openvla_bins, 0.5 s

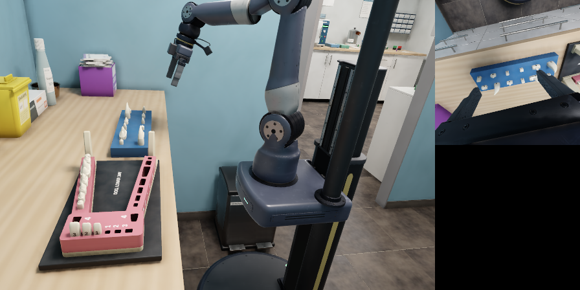R -162 -237 1063, -38 87 31, 28 43 -86, 110. Base. Camera 453, 8 -90 -42

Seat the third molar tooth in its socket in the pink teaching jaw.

74 152 124 124 118 142 255 128 128 128
